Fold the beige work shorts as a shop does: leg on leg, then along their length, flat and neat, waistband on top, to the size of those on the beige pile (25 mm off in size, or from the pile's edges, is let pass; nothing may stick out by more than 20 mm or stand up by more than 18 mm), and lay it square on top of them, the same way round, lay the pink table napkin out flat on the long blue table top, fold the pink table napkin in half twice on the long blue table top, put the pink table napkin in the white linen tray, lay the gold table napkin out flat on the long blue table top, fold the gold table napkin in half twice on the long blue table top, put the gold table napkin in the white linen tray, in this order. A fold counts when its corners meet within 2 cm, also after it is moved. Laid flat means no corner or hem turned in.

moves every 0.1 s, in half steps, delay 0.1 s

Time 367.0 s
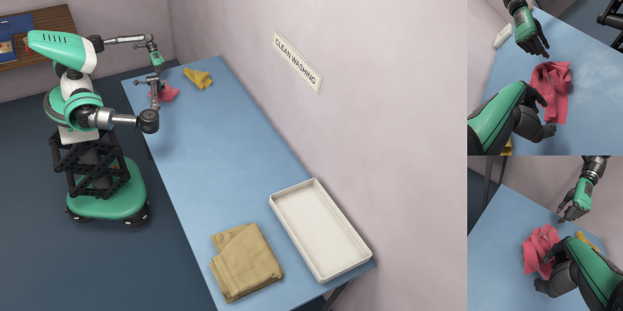C551 R389862665500600499491501600020t515523625i516570625m506543575r490540566l478539560e402810557 L383861716500600500455500589021t515478624i515428626m506456574r490460566l478461559e293817729

R495504510t501514497i501486497m500500497r500500497l501500497 L502506496t501493499i501508498m500500499r500500499l501500500
Rt500502500i500498500m500500499r500500501l501500500 Lt500499500i500501500m500501500r500500499
Rt499496501i499504501m500500501r500500501 Lm500501500r501500500
Rt499493501l500500502 Lm500500501r500500501
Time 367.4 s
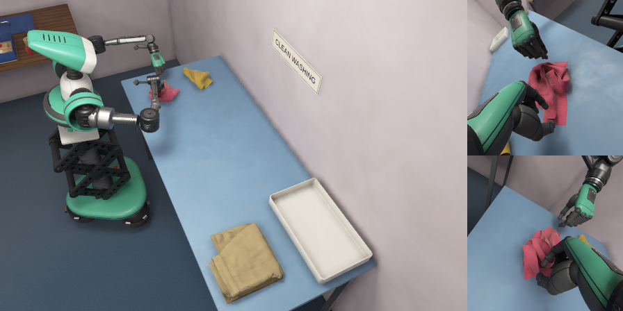C551 R388863667500600500488500599008t516531624i516563624m506543573r490540565l479539559e402811560 L384863716500600500458500591013t515474624i516433625m506457574r490460566l479461559e295817728

hold
L500500500m500499500
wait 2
R496498500502502500500 L500500498500502500500
R492496501504506500500 L498500498500504500500
